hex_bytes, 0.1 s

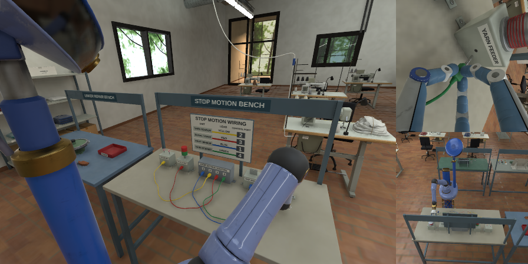R 397 690 723, 37 63 68, 91 -40 -12, 9, tips 0 -15 144, 6 2 143, -13 8 145. Base. Camera 1604, -2 37 93, 100 5 0

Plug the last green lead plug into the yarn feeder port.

809806812800800800FFF800800800800800800800800800800800800
